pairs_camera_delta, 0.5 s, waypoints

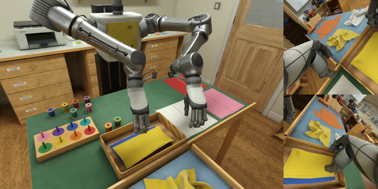R -1 116 649, -3 84 54, 18 54 -82, 56, tips 13 15 134, 25 87 136, 6 87 135, -11 87 131. L 202 102 686, -3 84 55, -18 -54 82, 56, tips 13 -15 134, 25 -87 135, 6 -87 135, -11 -87 131. Base. Camera 1360, 4 -84 -55

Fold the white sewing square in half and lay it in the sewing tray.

R: position x=+80 y=-81 z=+153 rotation rx=-0.9 ry=+27.7 rz=+18.4 grip=+1 thumb thumb_x=+0 thumb_y=+0 thumb_z=+0 index index_x=+0 index_y=+0 index_z=+0 middle middle_x=+0 middle_y=+0 middle_z=+0 ring ring_x=+0 ring_y=+0 ring_z=+0 | L: position x=+67 y=-17 z=+55 rotation rx=-1.2 ry=+27.2 rz=+18.5 grip=+1 thumb thumb_x=+0 thumb_y=+0 thumb_z=+0 index index_x=+0 index_y=+0 index_z=+0 middle middle_x=+0 middle_y=+1 middle_z=+0 ring ring_x=+0 ring_y=+0 ring_z=+0 | base forward=+0 left=+0 turn_left=+0.0
